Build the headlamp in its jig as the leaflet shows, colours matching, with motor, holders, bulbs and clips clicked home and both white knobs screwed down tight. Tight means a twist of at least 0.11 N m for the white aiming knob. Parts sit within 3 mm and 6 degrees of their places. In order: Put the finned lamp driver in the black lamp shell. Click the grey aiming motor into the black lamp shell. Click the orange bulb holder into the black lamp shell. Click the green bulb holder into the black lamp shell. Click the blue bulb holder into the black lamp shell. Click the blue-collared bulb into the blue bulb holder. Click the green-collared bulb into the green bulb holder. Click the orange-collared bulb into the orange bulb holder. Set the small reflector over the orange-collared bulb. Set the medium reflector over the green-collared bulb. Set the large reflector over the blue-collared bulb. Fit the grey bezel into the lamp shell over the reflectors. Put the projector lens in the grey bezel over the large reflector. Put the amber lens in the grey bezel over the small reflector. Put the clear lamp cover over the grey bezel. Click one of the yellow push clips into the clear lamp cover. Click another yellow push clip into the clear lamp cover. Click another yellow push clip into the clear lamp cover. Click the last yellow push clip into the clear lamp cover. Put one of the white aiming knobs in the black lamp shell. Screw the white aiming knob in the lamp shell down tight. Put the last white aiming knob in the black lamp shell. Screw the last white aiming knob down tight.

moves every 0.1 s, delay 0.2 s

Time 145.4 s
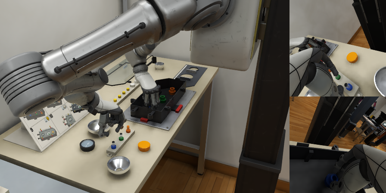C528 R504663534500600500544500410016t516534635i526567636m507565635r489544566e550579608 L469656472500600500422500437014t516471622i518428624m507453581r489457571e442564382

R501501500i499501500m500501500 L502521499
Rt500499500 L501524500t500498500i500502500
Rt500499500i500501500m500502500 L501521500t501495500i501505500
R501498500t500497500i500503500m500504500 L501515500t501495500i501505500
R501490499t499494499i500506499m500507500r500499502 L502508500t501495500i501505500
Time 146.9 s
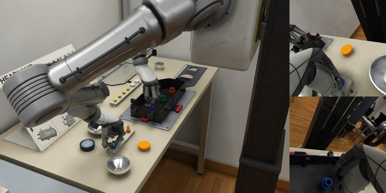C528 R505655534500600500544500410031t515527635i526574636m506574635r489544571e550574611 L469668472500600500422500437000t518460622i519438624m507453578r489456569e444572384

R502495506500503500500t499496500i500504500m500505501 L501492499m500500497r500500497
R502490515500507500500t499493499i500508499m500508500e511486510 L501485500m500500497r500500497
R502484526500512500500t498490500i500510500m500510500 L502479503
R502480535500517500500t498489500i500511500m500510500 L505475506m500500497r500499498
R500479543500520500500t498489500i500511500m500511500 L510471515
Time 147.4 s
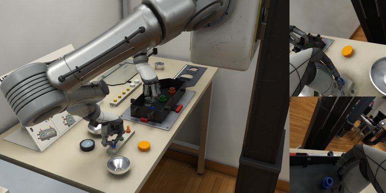C528 R505652538500600500538500407042t514522634i526580635m507580635r489544571e555569614 L469664472500600500422500437000t518460622i519438624m507453573r489456564e444569383

R499480548500522500500t499491500i500509500m500510500 L516468525
R496484551500523500500m500506500 L521468534m500499499r500499499
R494487553500523500500 L524470540
R493491553500522500500 L526474543
R493493553500522500500 L527478544
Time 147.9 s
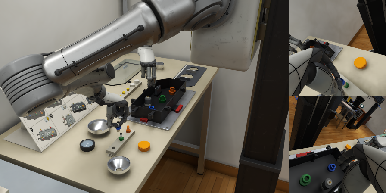C528 R503642562500600500501500400070t512508634i526594636m507594636r489544571e573555621 L476649484500600500422500437000t518460622i519438624m507453570r489455562e440569392

R493495553500523500500 L527482545
R495498553501523500500e514485502 L528486546
R496500553501523501500 L529492547
R498502553501522501500 L529498547
R501504553500523500500 L528507546
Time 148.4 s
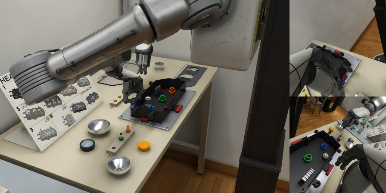C528 R500640590501600500461500408071t512508634i526594636m507594636r489544571e583547622 L489640508500600499422500437000t518460622i519438624m507452570r489455562e438576416

R504506552500523500500 L527515543
R508508551501523500500 L523522536
R512509550502522500500 L519526529
R516511548501522500500e508499499 L512524519
R520511547501523501500 L508519511
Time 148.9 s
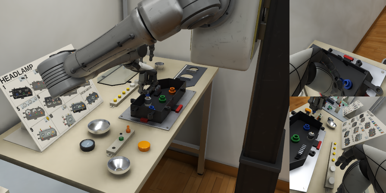C528 R501644618500600499427500431071t512508634i526594636m507594636r489544571e590546622 L503646531501600499422500437000t518460622i519438624m507452570r489455562e446586439

R523512546501523500500 L503510504
R525512545501522500500
R525511545501522500500
R525511545501522500500
R520509542501521500500e500507499
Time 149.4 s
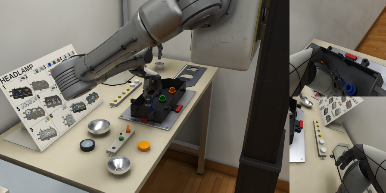C528 R512650643500600499406500465071t512508634i526594636m507594636r489544571e595547621 L505653535500600500422500437000t518460622i519438624m507452570r489455562e449589442

R516506538501519500500e496506500
R510502529501514500500
R506501520501509500500
R502499509501505500500
R501498502
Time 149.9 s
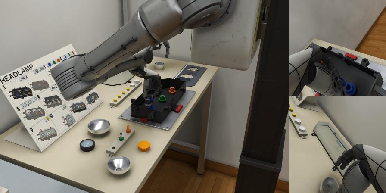C528 R520654663500600499400500497071t512508634i526594636m507594636r489544571e595549620 L505653535500600500422500437000t518460622i519438624m507452570r489455562e449589442

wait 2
R500499498
hold
L500499498
R500498498
hold
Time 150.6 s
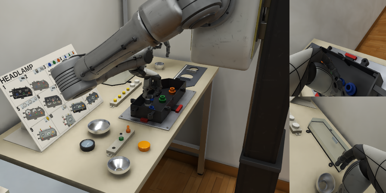C528 R520654665500600500400500500071t512508634i526594636m507594636r489544571e595549620 L505653535500600500422500437000t518460622i519438624m507452570r489455562e449589442

R500498498 L500499498
hold
hold
L501505498
L501511498
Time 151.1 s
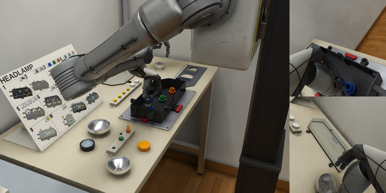C528 R520654665500600500400500500071t512508634i526594636m507594636r489544571e595549620 L505653535500600500422500437000t518460622i519438624m507452570r489455562e449589442

L501513498
L500511499
L500508499
L500506499
L500503498
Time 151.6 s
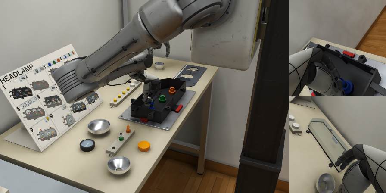C528 R520654665500600500400500500071t512508634i526594636m507594636r489544571e595549620 L505658535500600500422500437000t518460622i519438624m507452570r489455562e451592442

hold
hold
hold
L501503499t502489496i502511495m500500501r500500501
L501507499t503481491i504518489
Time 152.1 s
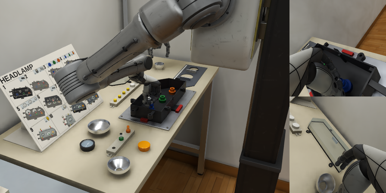C528 R520654665500600500400500500071t512508634i526594636m507594636r489544571e595549620 L505660535500600500422500437000t518460622i519438624m507452570r489455562e451592441

L501509499t503475488i505523485m499500500r500499500
L501508499t503475488i505523485m500499499r500499498
L501510498t503475489m500499498
L501512498t503475489
L500512498t503475489
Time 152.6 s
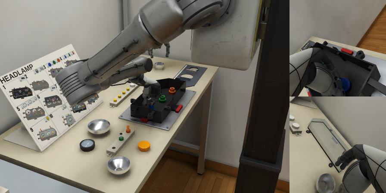C528 R520654665500600500400500500071t512508634i526594636m507594636r489544571e595549620 L505662535501600500422501437000t518460621i519440622m507452569r489454562e452593442

Lt503475490m500500499r500500499
Lt503475490
L501510498t503475490
L501507498t503475490
L501504498t503475490i504521488
L501501498t503475490
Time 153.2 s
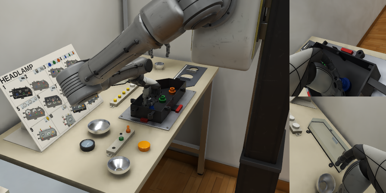C528 R520654665500600500400500500071t512508634i526594636m507594636r489544571e595549620 L505662535501600500422501437000t518460621i520441621m507451568r489454560e452593442

L501499498t503475489
L501499498t503475489
L501499498t503475488i505522486
Lt503475488
Lt503475489i505522486
Lt502477490i504520488
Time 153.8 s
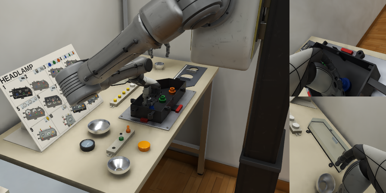C528 R520654665500600500400500500071t512508634i526594636m507594636r489544571e595549620 L505662535500600500422500437000t518460622i520440623m507451568r489454560e452593442

Lt502482493i503516492r500499500
L501499498t501488496i502511495m500500499
L501497498t501491497i501508496
L501496498t500494498i500506497
L501494499t501495498i501505498m500500501
L501493499t500496498i501504498m500500502r500501501
L500494499t500497499i501503499m500501503r500502502
L500496499t500497499m500501504r500502503
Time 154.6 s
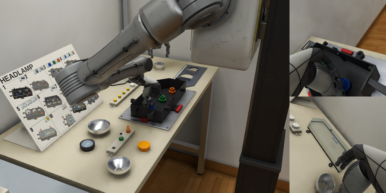C528 R520654665500600500400500500071t512508634i526594636m507594636r489544571e595549620 L505661535500600500422500437000t518461623i519439624m507451567r489453560e452592441

Li500502499m500501504r500501504
Lt500498499m500500504r500501504
Li500502499m500500502r500501502
L501500499t500499500i500501500m500500499r500500499
L501501499t500501500i501500500m500500498r500499497
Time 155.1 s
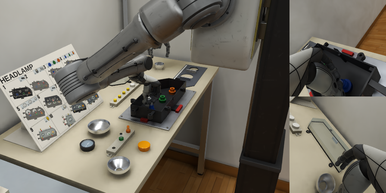C528 R520654665500600500400500500071t512508634i526594636m507594636r489544571e595549620 L505660535500600500422500437000t518461623i519438624m507453573r489455565e451592441

Li500499500m500500498
Lt500501500
Lt500501500i500498500
L500498498t500503500i500497500
L500491498t499506500i499493500m500500503r500501503
L500483498t500500499i499499500m500500506r500501505
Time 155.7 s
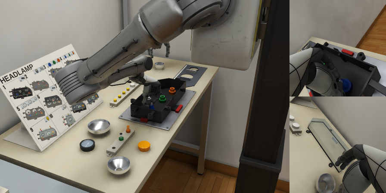C528 R520654665500600500400500500071t512508634i526594636m507594636r489544571e595549620 L505660535500600500422500437002t517463623i519437624m507453571r489455563e451592441

L498479494500502501500t500502500i499498500m500500506r500501506
L494479488500504501500t499504500i499496500m499500505r500501505
L487483477500507500500t499505500i499495499
L480489465500509499500m500500502r500500502
L475494457500510499500
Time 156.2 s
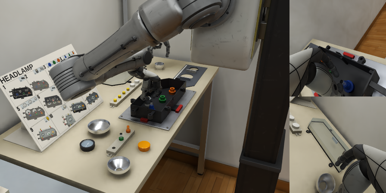C528 R520654665500600500400500500071t512508634i526594636m507594636r489544571e595549620 L503652532499600500420500440011t517468623i518430624m507453578r489456570e446586438

L473497452499511500500m500500501r500500501
L472500451499512500500
L472502452499512500500
L472504453499512500500
L472506453499512500500e492479472
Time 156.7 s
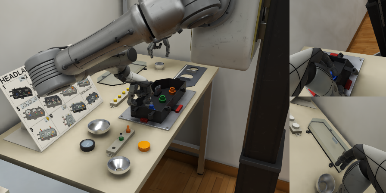C528 R520654665500600500400500500071t512508634i526594636m507594636r489544571e595549620 L490650509500600501410500456014t516471622i518428623m507453580r489457571e437574420

L475509456499511499500e494482476
L478510462499510499500e497488480
L483510471499508500500
L489508480499505500500
L495505489
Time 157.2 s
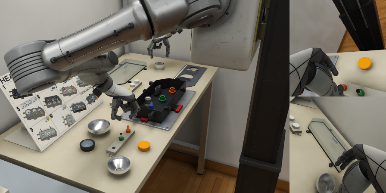C528 R520654665500600500400500500071t512508634i526594636m507594636r489544571e595549620 L477654488500600501403500474014t516471622i518428623m507453580r489457571e435567407

hold
hold
hold
L500507499
L500516499
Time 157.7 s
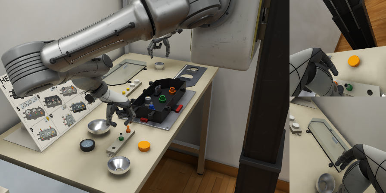C528 R520654665500600500400500500071t512508634i526594636m507594636r489544571e595549620 L475655485500600500403500477014t516471622i518428623m507453580r489457571e436567405

L501522498
L501524498t500498500i500501500
L501521499501501501500t501495500i501505500
L500516499t501495500
L500508499t501495500i501505500
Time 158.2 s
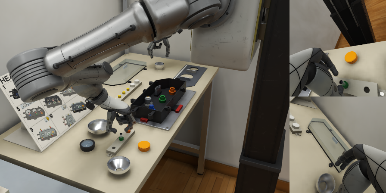C528 R520654665500600500400500500071t512508634i526594636m507594636r489544571e595549620 L475665485501600500403501477013t516470622i518428623m507453580r489457571e438573407

Lt501495500i500505500
Lt501495500i500505500
Lt501495500i500505500
Lt501495500i501505500
Lt500499500i500501500
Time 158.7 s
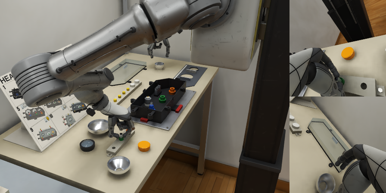C528 R520654665500600500400500500071t512508634i526594636m507594636r489544571e595549620 L475668485500600500403500478001t518462622i519436624m507453580r489457571e439574408

Lt500497498i500503498m500500499r500500499
Lt501495498i501505497m500500496r500500497
hold
Lm500500497r500500497
L501498499m500500497r500500497
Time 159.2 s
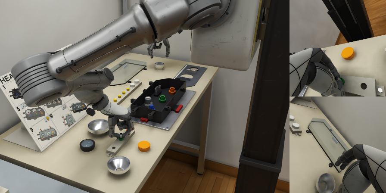C528 R520654665500600500400500500071t512508634i526594636m507594636r489544571e595549620 L475668485500600500403500478000t518460622i519438624m507453577r489456569e439574408

L501492499m500500497r500500497
L500485499m500500497r500500497
L501479500m500500497r500499497
L503476503e493486503
L508472512m500499498r500499498e492485511
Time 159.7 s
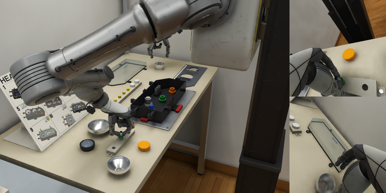C528 R520654665500600500400500500071t512508634i526594636m507594636r489544571e595549620 L475664485500600500403500478000t518460622i519438624m507453573r489456565e437572407

L514470522
L521472533
L525476540
L527481544
L527485544
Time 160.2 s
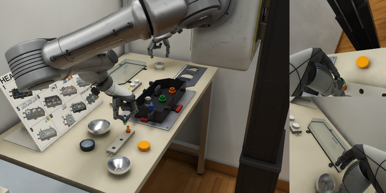C528 R520654665500600500400500500071t512508634i526594636m507594636r489544571e595549620 L482650496500600500403500478000t518460622i519438624m507452570r489455562e434567418

L528489545
L528492546
L528495546e513505551
L528497546
L529500546
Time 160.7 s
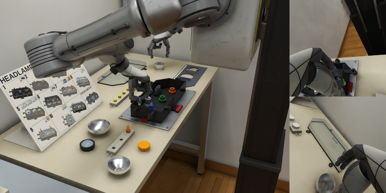C528 R520654665500600500400500500071t512508634i526594636m507594636r489544571e595549620 L495644520500600500402500478000t518460622i519438624m507452570r489455562e438571443

L529503546
L528507545
L527510544
L525513540
L521514534
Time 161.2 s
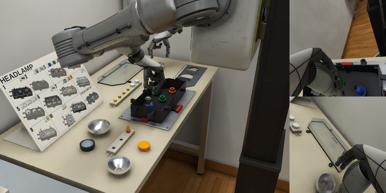C528 R520654665500600500400500500071t512508634i526594636m507594636r489544571e595549620 L510646545500600499402500478000t518460622i519438624m507452570r489455562e451575468

L515513525e525505526
L510510516
L505506507
hold
hold
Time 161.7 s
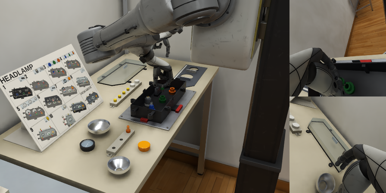C528 R520654665500600500400500500071t512508634i526594636m507594636r489544571e595549620 L518653560500600499402500478000t518460622i519438624m507452570r489455562e462578479

hold
L500505498
L500511498
L500513498
L500510499
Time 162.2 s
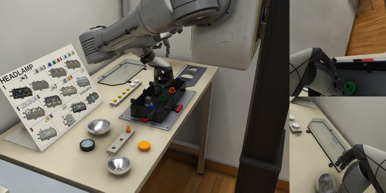C528 R520654665500600500400500500071t512508634i526594636m507594636r489544571e595549620 L518654560500600500403500478000t518460622i519438624m507452570r489455562e462578479

L500508499
L501506498
L501503498
hold
hold
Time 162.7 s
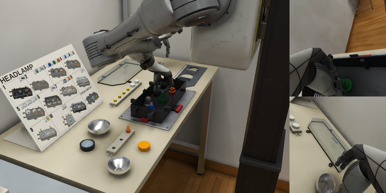C528 R520654665500600500400500500071t512508634i526594636m507594636r489544571e595549620 L518660559500600500402500478000t518460622i519438624m507452570r489455562e465582479

L500503499t501493498i500507497r500499500
L500507499t502485494i502514493m500500501r500499501
L500508498t503477489i504522487r500499500
L501508498t503476488i505524485m500500499
L501510498t503476488i505523486m500500498r500499498
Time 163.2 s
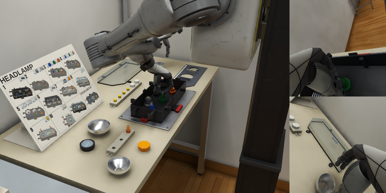C528 R520654665500600500400500500071t512508634i526594636m507594636r489544571e595549620 L518662560500600500403500478000t518459622i519438623m507452570r489454563e466583479

L500512498t503476489i504522487
L500512498t503475489m500499498
Lt503475490
Lt503475490
Lt503475490
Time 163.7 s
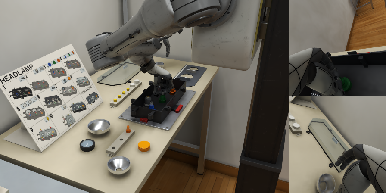C528 R520654665500600500400500500071t512508634i526594636m507594636r489544571e595549620 L518663560500600501403500478000t518460620i520440621m507451568r489453561e467583479

L500508498t503475490
L500504498t503475490
L500502498t503475490
L500499498t503475490
Lt503475489
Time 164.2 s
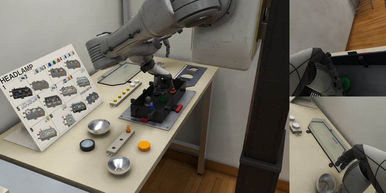C528 R520654665500600500400500500071t512508634i526594636m507594636r489544571e595549620 L518662560500600500403500478000t518459621i520440621m507451568r489453561e466583479

Lt503476489
Lt503476488
Lt503476488
Lt502478490i504520488r500500499
Lt502483493i503516492
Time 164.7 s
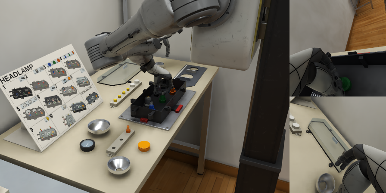C528 R520654665500600500400500500071t512508634i526594636m507594636r489544571e595549620 L518662560500600500403500478000t518459621i519439622m507451568r489453560e466583479

L500499498t501489496i502511496m500500499
L500498498t500492497i501508497
L500496498t500494498i501506498
L501494498t500496499i500505498m500500501
L501493499t500497499i501504498m500501502r500500501
L501494499t500497499i501503498m500501503r500501502
Lt500497499m500501504r500502504
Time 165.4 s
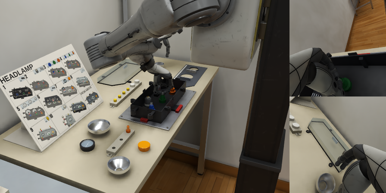C528 R520654665500600500400500500071t512508634i526594636m507594636r489544571e595549620 L518661560500600500402500478000t518460623i519438624m507451568r489453560e465582479

Li500502499m500501504r500502504
Lt500498499m500501504r500501504
Li500501499m500500502r500500502
L500499498t500499500i500501500m500499499r500500499
L500500498t500501500i501500500m500500498r500500498
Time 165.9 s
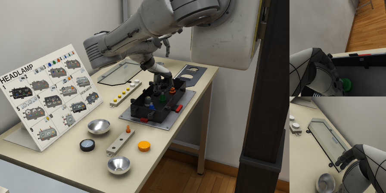C528 R520654665500600500400500500071t512508634i526594636m507594636r489544571e595549620 L518660560500600500403500478000t518461623i519437624m507453573r489455565e465582479

Lm500500498
Lt500501500i500499500
Lt500501500
L500498499t499503500i499496500
L501492499t499507500i499493500m500500503r500500502
L500484498500499500500t500501500i500499500m500500506r500501504e494490503
L498479495500496500500t500502500i500498500m500500506r500501506
L496478490500492500500t499504499i499496499m500500505
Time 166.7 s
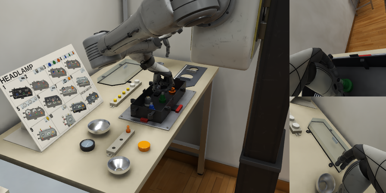C528 R520654665500600500400500500071t512508634i526594636m507594636r489544571e595549620 L518657560500600500403500477008t517466623i519431624m507453574r489456566e464580479

L489481480500485500500m500500503r500500503
L482484469500478500500i499498500m500500502
L477487460500473500500r500500501
L476489455500471499500m500500501
L476492454500470499500
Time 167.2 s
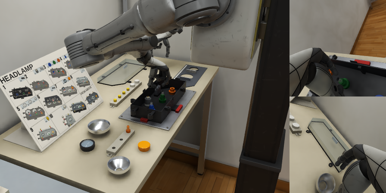C528 R520654665500600500400500500071t512508634i526594636m507594636r489544571e595549620 L511648549499600500414499449013t516470622i518428624m507453579r489456571e450578462

L475495454500470500500
L475498454500470500500
L474500454500470500500
L474503454500469500500
L474506454499469500500
